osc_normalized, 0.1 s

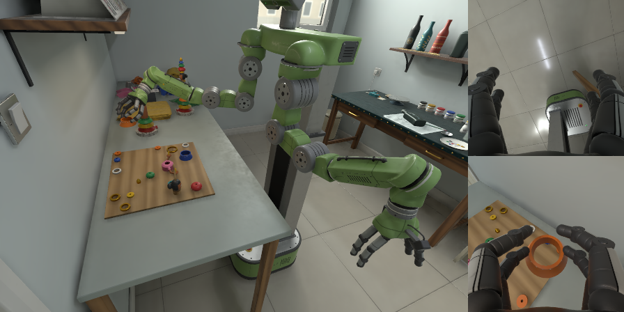R 684 -249 216, 63 52 -57, 64 -77 0, 32, tips 18 -26 145, 18 22 144, -18 33 146, -18 -33 146. L 29 659 124, -2 19 -98, 93 -36 -9, 126, tips 18 74 147, 18 -74 147, -18 -74 147, -18 74 147. Base. Camera 556 833 664, -31 -77 -56, -94 35 4

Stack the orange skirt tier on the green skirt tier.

[-0.042, -0.118, 0.088, 0.000, 0.000, 0.000, 0.50, 0.000, 0.000, 0.000, 0.000, 0.000, 0.000, 0.000, 0.000, 0.000, 0.000, 0.000, 0.000, 0.000, 0.000, 0.000, 0.000, 0.000, 0.000, -1.00, 0.000, 0.000, 0.000, 0.000, 0.000, 0.000, 0.000, 0.000, 0.000, 0.000, 0.000, 0.000, 0.000, 0.000, 0.000]
